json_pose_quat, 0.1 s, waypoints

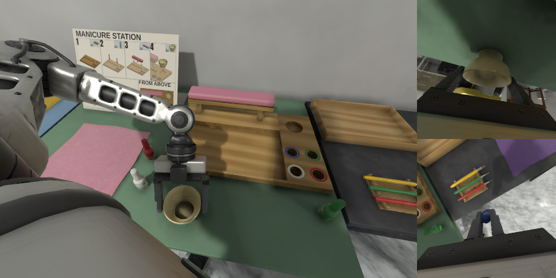R 426 -369 943, 39 3 -92, 7 -100 0, 17. L 204 172 828, -53 -31 -79, 50 -87 1, 96. Base. Head 31 48. Camera 108 41 1234, 58 35 -74, 52 -86 0
{"right": {"position": [0.426, -0.369, 0.943], "rotation": [0.007, -0.979, -0.034, -0.200], "gripper": 0.017}, "left": {"position": [0.204, 0.172, 0.828], "rotation": [0.087, 0.913, 0.243, -0.315], "gripper": 0.096}, "base": [0.000, 0.000, 0.000], "head": [0.544, 0.834]}

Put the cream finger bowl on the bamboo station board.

{"right": {"rotation": [0.007, -0.979, -0.034, -0.199], "gripper": 0.000}, "left": {"position": [0.204, 0.172, 0.830], "rotation": [0.082, 0.914, 0.245, -0.314], "gripper": 0.080}, "head": [0.533, 0.832]}
